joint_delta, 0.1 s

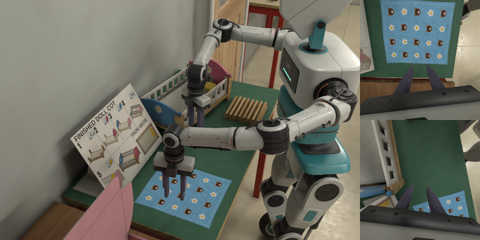R joints 96 19 -104 87 -83 80 31, 480 -66 128, -2 -2 -100, -58 82 -1, 45. L joints 94 36 -109 63 -80 77 -82, 585 302 106, 0 0 -100, -95 30 0, 45. Torso joints 394. Base. Camera 619 1257 1103, -4 -81 -58, -100 6 0

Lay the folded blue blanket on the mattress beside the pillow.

R468414503418490489422500 L478469481463511468450500 T499 B500500500
